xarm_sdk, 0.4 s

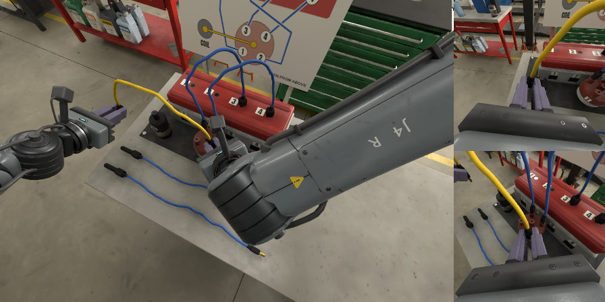R 450 -17 201, 73 17 -66, 33 -94 12, 14. L 587 213 212, 78 -37 -50, -52 -83 -19, 14. Base. Head -10 64. Camera 221 -11 636, 43 -8 -90, -17 -98 0
right.set_servo_cartesian([449.5, -16.8, 200.9, 169.4, -47.9, 27.3])
right.set_gripper_position(126)
left.set_servo_cartesian([587.3, 213.4, 211.8, -159.8, -57.5, -49.3])
left.set_gripper_position(127)
base.move(0.0, 0.0, 0.0)
head.move(-10.0, 63.9)

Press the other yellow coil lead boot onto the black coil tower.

right.set_servo_cartesian([478.6, -11.2, 195.2, 176.7, -54.6, 11.0])
right.set_gripper_position(2)
left.set_servo_cartesian([600.8, 178.1, 202.5, -173.7, -57.6, -21.8])
left.set_gripper_position(0)
base.move(-0.1, 0.0, 0.0)
head.move(-10.2, 63.9)
